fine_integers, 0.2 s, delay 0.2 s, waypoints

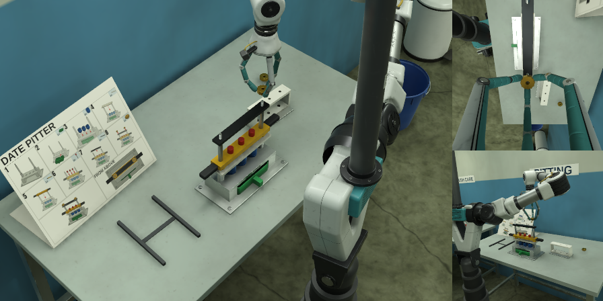R 385 -294 294, 0 0 -100, 75 -67 0, 27, tips 0 -20 199, 17 10 199, -18 10 199. Base. Camera -212 915 1503, 35 -58 -74, -86 -51 0
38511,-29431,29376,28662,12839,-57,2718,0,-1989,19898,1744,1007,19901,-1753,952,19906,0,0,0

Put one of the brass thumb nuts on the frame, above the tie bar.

38511,-29431,26376,28733,12745,-147,1254,0,-1301,19685,893,532,19617,-836,202,19539,-28,-7,-10
